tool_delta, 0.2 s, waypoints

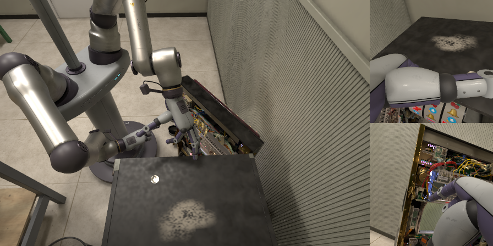R -178 856 539, 42 71 57, 82 -56 10, 90, tips 27 -35 124, 28 115 137, 6 27 83, -11 24 77. L -46 561 327, -35 91 -22, -74 -12 66, 84, tips 118 -2 88, 23 -52 133, 5 -154 125, -21 -148 119. Camera 1420, 1 82 58, 100 -1 0

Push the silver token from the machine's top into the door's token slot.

R500500500500500500499t500500500i500500500m500500500r500500500 L539484526512510526497t506497491i500500500r500500500
